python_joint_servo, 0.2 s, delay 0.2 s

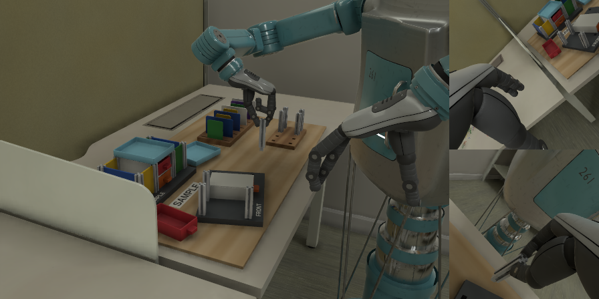R joints 72 35 -70 96 114 -104 -95, 359 -144 929, -12 4 -99, -93 34 13, 0, tips 15 37 124, 16 57 125, 6 45 62. L joints 52 119 -52 139 106 -36 -8, 329 362 1022, -1 0 -100, -87 50 1, 96, tips 15 12 123, 21 -106 124, 4 -106 125. Torso joints 296. Base. Camera 561 808 1278, -11 -91 -40, -99 11 2
right.servo_j([1.258, 0.609, -1.230, 1.677, 1.990, -1.813, -1.666])
right.gripper.move(0.000)
right.move_thumb(0.015, 0.037, 0.124)
right.move_index(0.016, 0.057, 0.125)
right.move_middle(0.006, 0.045, 0.062)
left.servo_j([0.904, 2.075, -0.908, 2.422, 1.843, -0.623, -0.135])
left.gripper.move(0.096)
left.move_thumb(0.015, 0.012, 0.123)
left.move_index(0.021, -0.106, 0.124)
left.move_middle(0.004, -0.106, 0.125)
torso.move(0.296)
base.move(0.000, 0.000, 0.000)

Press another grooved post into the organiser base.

right.servo_j([1.313, 0.279, -1.281, 1.333, 1.935, -1.822, -1.732])
right.move_thumb(0.021, 0.068, 0.108)
right.move_index(0.022, 0.029, 0.109)
right.move_middle(0.006, 0.046, 0.062)
left.servo_j([0.901, 2.072, -0.912, 2.420, 1.840, -0.619, -0.134])
torso.move(0.297)
